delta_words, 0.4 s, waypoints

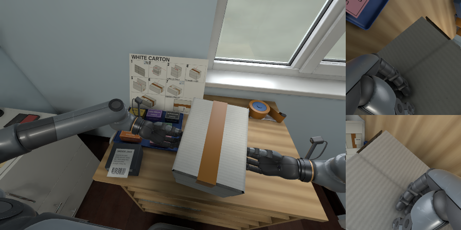R 236 422 223, -92 -33 22, -27 93 27, 12, tips 17 32 124, 25 60 124, 6 61 125, -14 62 121. L 22 422 292, 88 -33 -33, -37 -93 -5, 12, tips 17 -32 124, 25 -60 124, 6 -62 124, -14 -62 121. Base. Camera 621, 0 74 67, 100 0 0

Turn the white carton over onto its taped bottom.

R right 1 up 21 near 1 tipaway 21 ccw 1 tipright 3 open 5t500500500i501510502m500501501r500500500 L right 9 up 22 tipaway 19 cw 2 tipright 10 open 6t500500500i501490503m500499501r500499500 B500500500
